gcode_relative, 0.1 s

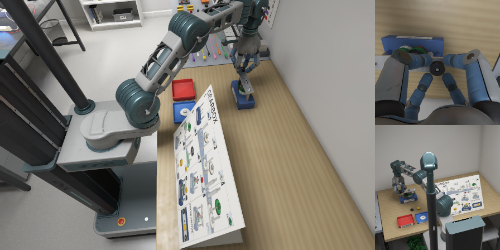R 657 266 978, 0 0 -100, 67 74 0, 34, tips 0 -27 157, 27 0 158, 0 27 158, -27 0 157. Base. Camera 372 -467 1553, 1 61 -80, 99 -9 -5

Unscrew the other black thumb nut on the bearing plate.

G91 G1 X-0.4 Y0.7 Z0.2 A0.0 B0.0 C-11.5 S34.2
